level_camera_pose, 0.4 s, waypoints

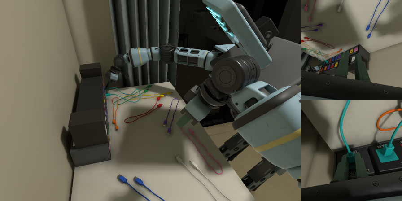R -305 603 1059, -47 88 -12, 24 0 -97, 16. L 86 340 396, -39 86 32, -63 0 -78, 14. Base. Camera 1433, -1 56 83, 100 2 0
R424651515453588488524500403016 L522585349461586532437500422014 B500500500

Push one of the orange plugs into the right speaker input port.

R424651514452587488525500403029 L521585349461586532437501422014 B500500501
